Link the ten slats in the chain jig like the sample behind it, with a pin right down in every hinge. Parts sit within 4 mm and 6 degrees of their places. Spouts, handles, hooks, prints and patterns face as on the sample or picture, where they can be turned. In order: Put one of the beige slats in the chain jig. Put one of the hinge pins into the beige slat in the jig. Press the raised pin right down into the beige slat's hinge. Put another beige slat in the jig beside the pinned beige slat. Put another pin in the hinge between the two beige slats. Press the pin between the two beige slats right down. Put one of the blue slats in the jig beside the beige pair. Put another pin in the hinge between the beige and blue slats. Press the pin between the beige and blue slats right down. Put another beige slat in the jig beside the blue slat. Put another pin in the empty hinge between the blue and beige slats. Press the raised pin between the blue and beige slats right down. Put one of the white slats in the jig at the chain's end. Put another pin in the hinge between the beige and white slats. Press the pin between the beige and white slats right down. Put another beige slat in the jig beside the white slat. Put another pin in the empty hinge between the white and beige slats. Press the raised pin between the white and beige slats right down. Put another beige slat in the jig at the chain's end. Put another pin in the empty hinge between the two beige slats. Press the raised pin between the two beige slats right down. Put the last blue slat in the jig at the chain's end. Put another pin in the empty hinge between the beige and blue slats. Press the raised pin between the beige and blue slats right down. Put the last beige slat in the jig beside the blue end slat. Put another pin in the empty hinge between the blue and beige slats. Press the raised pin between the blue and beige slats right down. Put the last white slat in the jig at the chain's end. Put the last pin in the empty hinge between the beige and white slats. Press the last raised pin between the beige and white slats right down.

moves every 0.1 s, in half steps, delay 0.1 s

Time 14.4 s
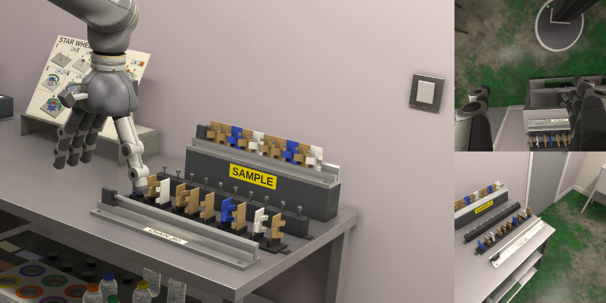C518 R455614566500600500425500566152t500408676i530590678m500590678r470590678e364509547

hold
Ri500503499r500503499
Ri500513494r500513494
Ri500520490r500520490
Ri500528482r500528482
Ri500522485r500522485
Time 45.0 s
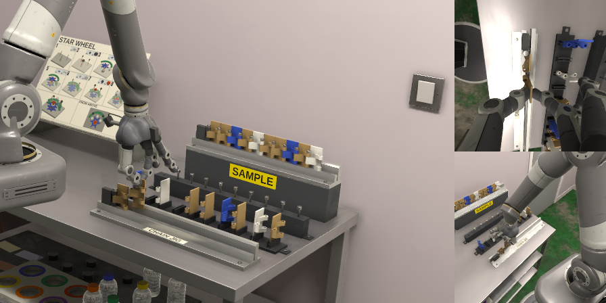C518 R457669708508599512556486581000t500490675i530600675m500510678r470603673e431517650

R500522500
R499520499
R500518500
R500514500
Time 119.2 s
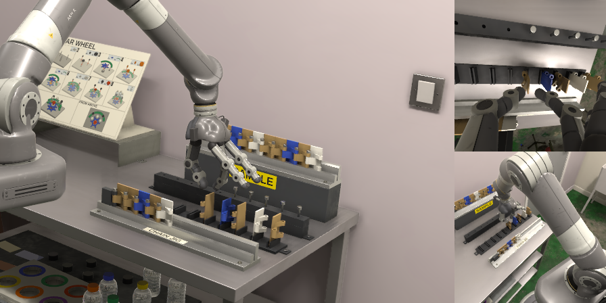C518 R503672714513599491581484444018t500478676i530624657m500519679r470624657e427539685

R501526499
R499510499
hold
hold
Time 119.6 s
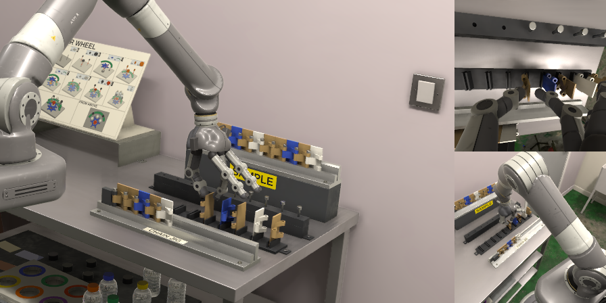C518 R503675713513599491581484444018t500478676i530624657m500519679r470624657e428541686

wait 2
R500502500t500506500m500494500
hold
R500504500t500506500m500494500
Rt500506499m500494499
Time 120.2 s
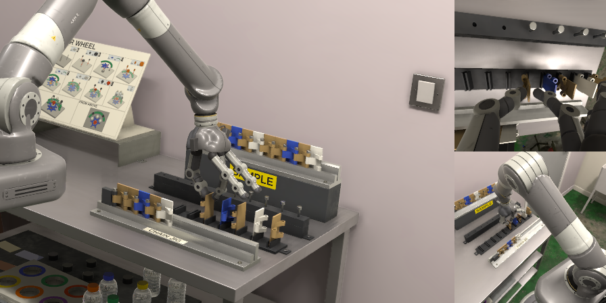C518 R503676714513599491581484444008t500483676i530624657m500514679r470624657e428541686

R499502501t500506500m500494500
R500502500t500506500m500494500
R500502500t500501499m500498499
Rt500508496i500497503m500485492r500497502
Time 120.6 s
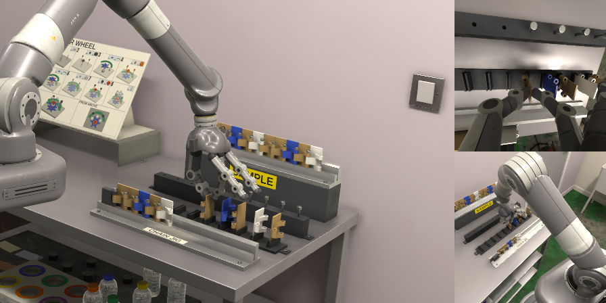C518 R503676714513599491581484444001t500487676i530624657m500511679r470624657e428542686

R500496500t500516491i500493506m500472484r500494505
R500484500t500523488m500465478r500493506
R500462500i500492506r500492506
R497446497501498501500i500492506m500465479r500492506
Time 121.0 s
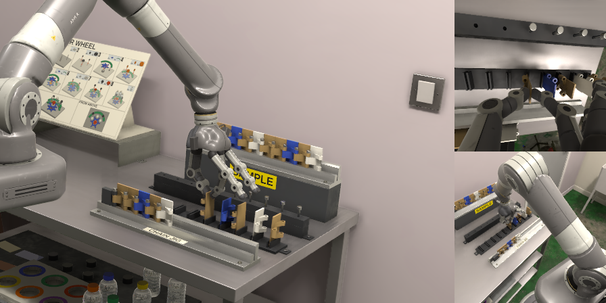C518 R503672714513599491581484444000t500488675i530617663m500509677r470617663e427539685

R492448489501486501500i500492506r500492506
R488460476500470500500i500492505r500492505
R480476464500450500500i500492505r500492505
R470488454499434501500i500492505r500492505
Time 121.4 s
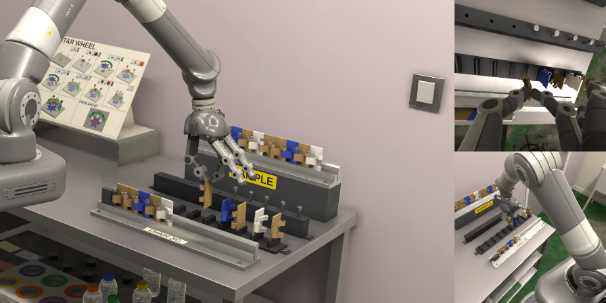C518 R500663709515599495592485464000t500488675i530607670m500509677r470607670e425530676

R466494447499426501500i500492505r500492505
R467496448500422500500
R473498451500420500500
R478502451499418501500
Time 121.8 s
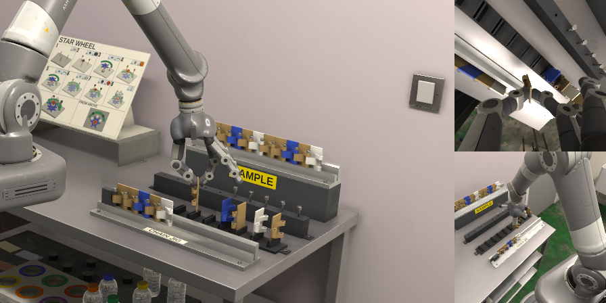C518 R493662698515599504596484522000t500488675i530600675m500509677r470600675e427520660

R481504454499420501500
R481502457500424503500
R484502463500434503500
R489502471500448500500
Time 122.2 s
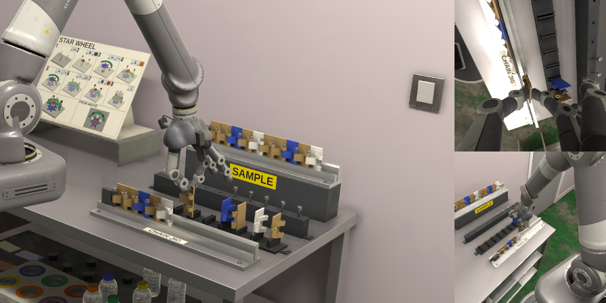C518 R489663689510599511569485571000t500488675i530600675m500509677r470599675e432517646

R495502483500468500500
R495500491499484501500
R497500497499494501500
hold
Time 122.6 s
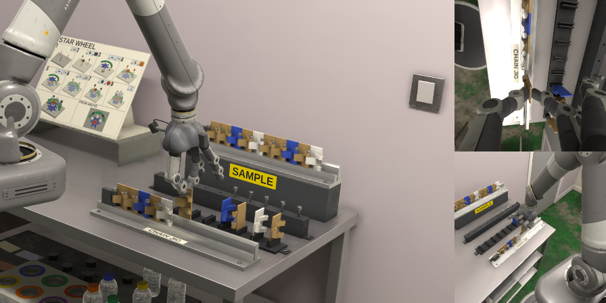C518 R488663687508599512556485581000t500488675i530600675m500509677r470599675e434516643

hold
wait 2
R500504500
R500510500500500503500
R500518500
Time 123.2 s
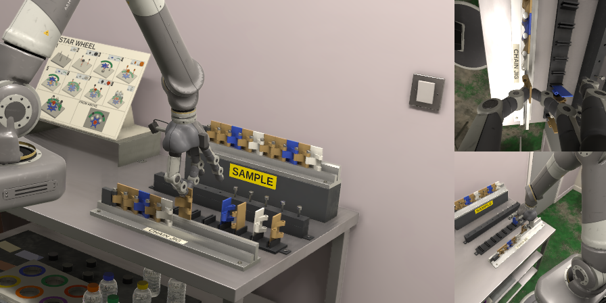C518 R488664687508599512557486581000t500488675i530600675m500509677r470599675e435517643

R500522500500500500500
R500522500
R500522500
R501522499
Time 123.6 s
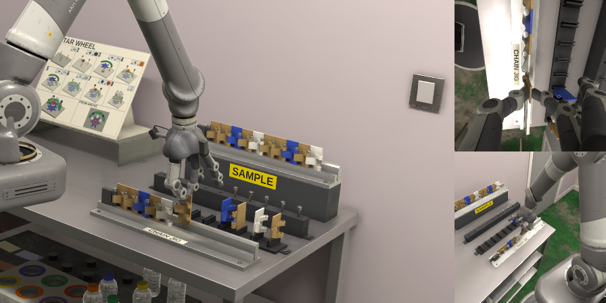C518 R488669687508599512557486581000t500488675i530600675m500509677r470599675e438519646

R501522499
R499522499
R497518500
R499514501
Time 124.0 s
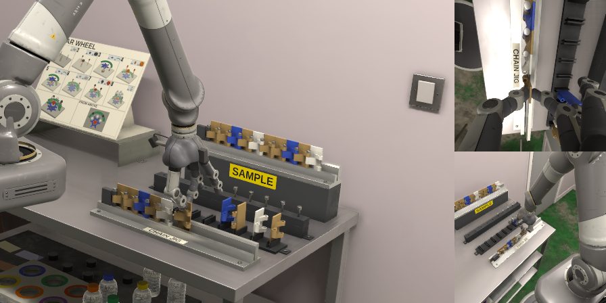C518 R488674687507599512557486581000t500488675i530600675m500509677r470599675e441521647

R499510501
R497506503
R493502504
R489500505
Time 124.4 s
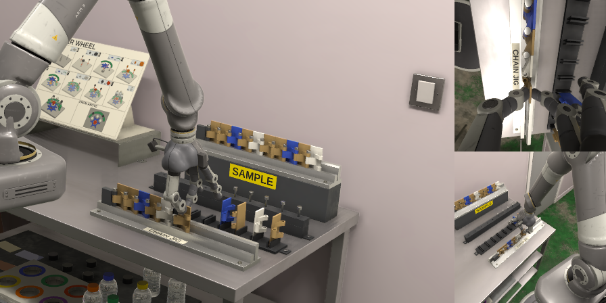C518 R487675687508599512557486581000t500489675i530600675m500509677r470599675e442522648

R489500508
R490500507
R491500505
R493500504
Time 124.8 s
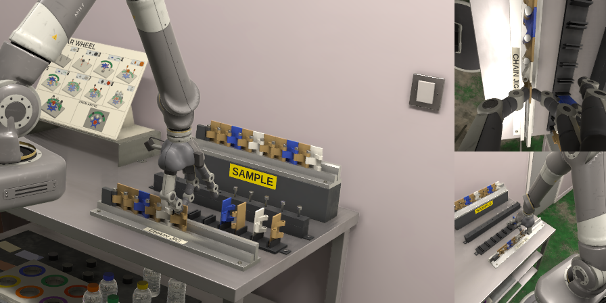C518 R485675689508599512556486581000t500489675i530600675m500509677r470599675e441522649

R496500504
hold
hold
hold
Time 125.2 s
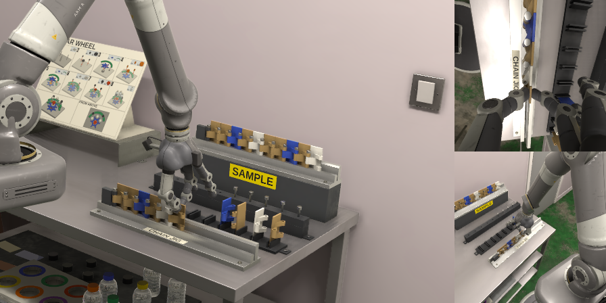C518 R484675689508599512557486581000t500488675i530600675m500509678r470599675e440522650

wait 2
Rt500511495m500481491
Rt500499500m500499500
Rt500498500m500501500
R500496500t500497500m500502500
R500486500t500497500m500503500
R500472500500498500500t500492500i500507496m500509500r500507496
R503456506500494500500t500489500i500514491m500511500r500514491
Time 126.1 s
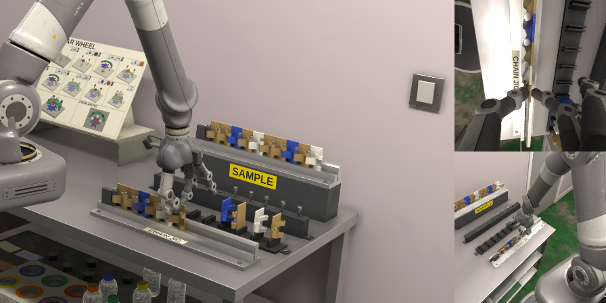C518 R484673689507599512556486581005t500485675i530600675m500512678r470599675e438520648

R511450514500488500500t500491500i500514491r500515491
R526466533499474501500i500513491r500514490
R540488553497458503500i500513490r500513490
R554502568496446501500i500510492r500510492
